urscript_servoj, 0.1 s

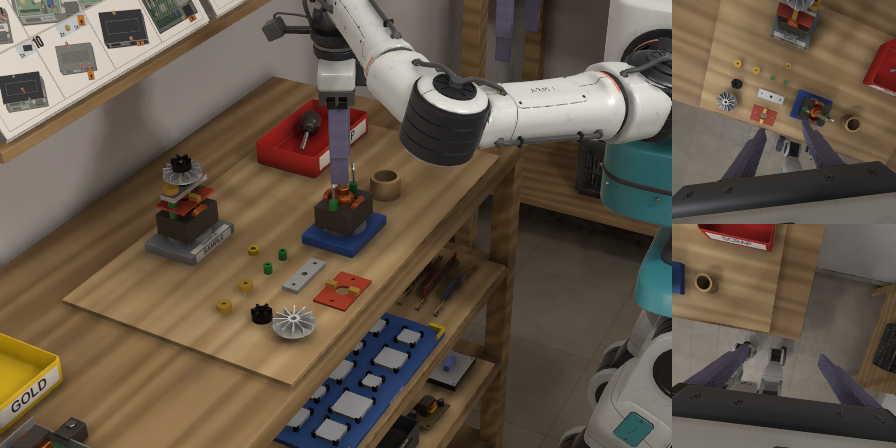R joints 106 43 -83 120 -70 99 -101, 355 -153 205, 0 0 -100, 0 -100 0, 128. L joints 108 59 -93 101 101 -100 68, 447 311 186, 0 0 -100, 43 -90 0, 66. Torso joints 362. Base. Camera -198 1517 955, 40 -74 -54, -89 -46 -3
servoj([1.8587, 0.7540, -1.4511, 2.0864, -1.2271, 1.7362, -1.7665]) # right
rq_move(0) # right
servoj([1.8782, 1.0362, -1.6262, 1.7697, 1.7703, -1.7406, 1.1929]) # left
rq_move(123) # left
set_torso([0.362])
set_base([0.000, 0.000, 0.0000])

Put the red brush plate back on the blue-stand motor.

servoj([1.8618, 0.7528, -1.4493, 2.0838, -1.2237, 1.7394, -1.7666]) # right
servoj([1.8894, 1.1189, -1.6487, 1.8042, 1.7601, -1.7396, 0.7587]) # left
set_torso([0.361])
set_base([0.000, 0.000, -0.0001])
